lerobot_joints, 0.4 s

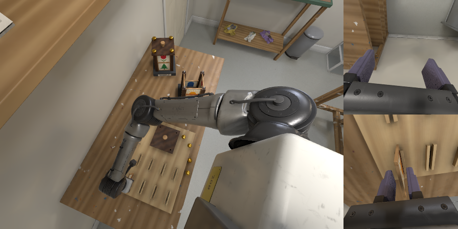R joints 59 -3 -110 79 61 -69 -5, 362 113 90, 0 0 -100, -99 -13 0, 24. L joints 77 101 -104 122 77 -66 23, 279 518 287, 0 0 -100, 0 100 0, 94. Torso joints 618. Base. Head -62 68. Camera 186 -50 861, 17 -33 -93, -89 -46 0
{"right_j1.pos": 58.8, "right_j2.pos": -2.9, "right_j3.pos": -109.8, "right_j4.pos": 79.2, "right_j5.pos": 60.8, "right_j6.pos": -69.1, "right_j7.pos": -4.5, "right_grip.pos": 26, "left_j1.pos": 76.7, "left_j2.pos": 101.2, "left_j3.pos": -103.8, "left_j4.pos": 122.2, "left_j5.pos": 77.2, "left_j6.pos": -66.1, "left_j7.pos": 23.5, "left_grip.pos": 100, "t1.pos": 618.0, "forward.pos": 0.0, "left.pos": 0.0, "turn_left.pos": 0.0, "pan.pos": -62.3, "tilt.pos": 68.5}

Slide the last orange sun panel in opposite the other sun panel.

{"right_j1.pos": 59.0, "right_j2.pos": -3.0, "right_j3.pos": -110.2, "right_j4.pos": 79.1, "right_j5.pos": 61.1, "right_j6.pos": -68.7, "right_j7.pos": -4.4, "right_grip.pos": 0, "left_j1.pos": 76.6, "left_j2.pos": 101.1, "left_j3.pos": -103.8, "left_j4.pos": 122.2, "left_j5.pos": 77.1, "left_j6.pos": -66.0, "left_j7.pos": 23.5, "left_grip.pos": 100, "t1.pos": 618.6, "forward.pos": -0.1, "left.pos": -0.1, "turn_left.pos": 0.0, "pan.pos": -62.3, "tilt.pos": 68.5}
